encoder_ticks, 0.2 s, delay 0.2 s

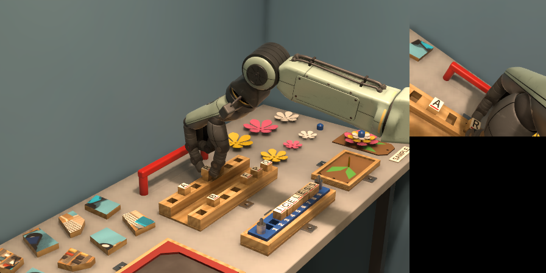R joints -20 19 82 -7 -64 11, 676 215 55, 0 0 -100, 99 17 0, 4, tips 19 38 148, 21 71 150, 8 52 87, -13 48 78. Torso joints 716. Camera -258 982 670, 71 -57 -41, -63 -77 0
1818,2262,2981,1968,1315,2175,4,19,38,148,21,71,150,8,52,87,-13,48,78,716

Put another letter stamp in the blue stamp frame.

1797,2216,3121,1960,1218,2183,0,20,48,145,23,61,147,8,52,82,-13,48,72,716
